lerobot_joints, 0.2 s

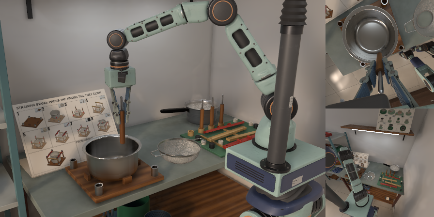R joints -47 29 1 83 -1 69 56, 398 395 1120, 0 -1 -100, -15 -99 1, 18. Torso joints 424. Base. Camera -655 961 1551, 77 -55 -32, -58 -82 1
{"j1.pos": -46.6, "j2.pos": 29.0, "j3.pos": 0.8, "j4.pos": 82.6, "j5.pos": -0.6, "j6.pos": 69.0, "j7.pos": 56.1, "grip.pos": 13, "t1.pos": 423.8, "forward.pos": 0.0, "left.pos": 0.0, "turn_left.pos": 0.0}

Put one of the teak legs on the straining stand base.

{"j1.pos": -50.9, "j2.pos": 32.8, "j3.pos": 1.7, "j4.pos": 75.5, "j5.pos": -0.9, "j6.pos": 72.0, "j7.pos": 61.2, "grip.pos": 0, "t1.pos": 423.8, "forward.pos": 0.0, "left.pos": 0.0, "turn_left.pos": 0.0}
